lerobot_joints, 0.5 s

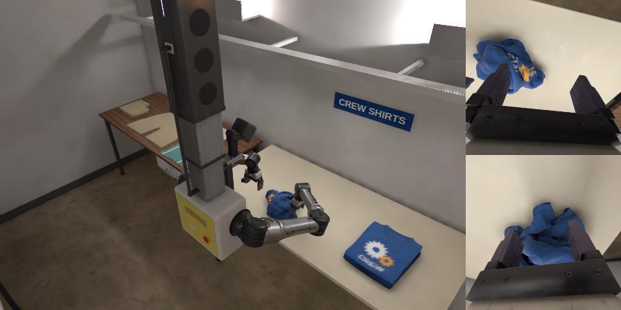R joints 68 18 -85 73 77 -74 -37, 590 -49 88, 0 17 -98, -100 0 0, 71. L joints 73 45 -76 115 80 -97 68, 466 187 227, 0 0 -100, 0 100 0, 94. Torso joints 388. Base. Camera -673 -966 1529, 54 63 -55, 73 -68 -7
{"right_j1.pos": 68.1, "right_j2.pos": 18.5, "right_j3.pos": -84.7, "right_j4.pos": 72.6, "right_j5.pos": 77.0, "right_j6.pos": -74.2, "right_j7.pos": -36.8, "right_grip.pos": 76, "left_j1.pos": 72.8, "left_j2.pos": 44.7, "left_j3.pos": -76.1, "left_j4.pos": 114.9, "left_j5.pos": 79.6, "left_j6.pos": -96.6, "left_j7.pos": 68.2, "left_grip.pos": 100, "t1.pos": 388.4, "forward.pos": 0.0, "left.pos": 0.0, "turn_left.pos": 0.0}

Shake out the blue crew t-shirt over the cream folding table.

{"right_j1.pos": 66.0, "right_j2.pos": 17.1, "right_j3.pos": -85.1, "right_j4.pos": 69.5, "right_j5.pos": 75.8, "right_j6.pos": -72.1, "right_j7.pos": -38.3, "right_grip.pos": 68, "left_j1.pos": 72.8, "left_j2.pos": 44.7, "left_j3.pos": -76.1, "left_j4.pos": 115.0, "left_j5.pos": 79.6, "left_j6.pos": -96.6, "left_j7.pos": 68.2, "left_grip.pos": 100, "t1.pos": 388.3, "forward.pos": -0.2, "left.pos": 0.0, "turn_left.pos": 0.0}
